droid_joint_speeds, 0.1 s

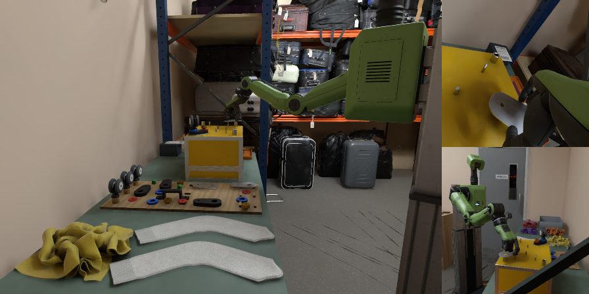R joints 61 7 53 -77 6, 757 -236 230, 1 0 -100, 98 -18 1, 30, tips 16 17 107, 16 79 107, 6 44 63, -10 42 56. Torso joints 745. Base. Camera -100 908 391, 62 -76 -20, -77 -63 0

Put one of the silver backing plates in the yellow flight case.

[-0.03, 0.00, -0.04, 0.06, 0.00, 0.85, 0.000, 0.000, 0.000, 0.000, 0.000, 0.000, 0.000, 0.000, 0.000, 0.000, 0.000, 0.000, 0.000, 0.000, 0.000, 0.00]
